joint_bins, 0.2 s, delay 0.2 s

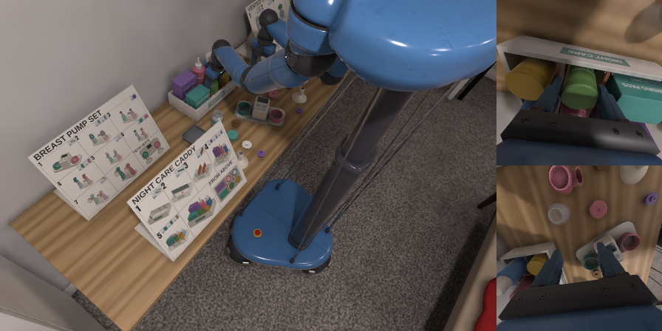R joints 0 1 110 0 -111 -90, 431 -215 182, 0 0 -100, -100 0 0, 63. L joints -31 33 45 -7 -67 33, 581 -60 83, 21 0 -98, 0 100 0, 62. Torso joints 845. Base. Camera -120 815 1131, 25 -49 -83, -81 -58 10

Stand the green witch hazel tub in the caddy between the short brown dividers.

128 128 128 128 128 128 170 128 126 132 128 126 128 169 128 128 128 128
